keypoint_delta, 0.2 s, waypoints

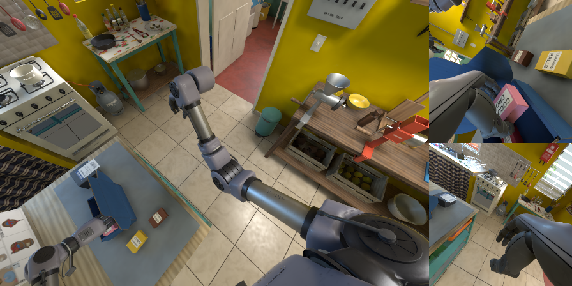R -149 490 411, -8 99 -11, -77 1 64, 36, tips 15 22 124, 23 72 125, 5 73 125, -13 73 122, -34 73 109. L -512 787 -12, -17 91 38, -82 8 -56, 50, tips 15 -10 124, 23 -75 125, 5 -75 125, -13 -75 121, -33 -69 109. Base. Camera 913, 0 88 47, 100 0 0

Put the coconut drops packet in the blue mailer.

R501500500498500501498500501t500500500i500499500m500500500r499501500l500499500 L484512531506499495480505484t501488499i499507499m500505499r500502500l500500500 B500500500
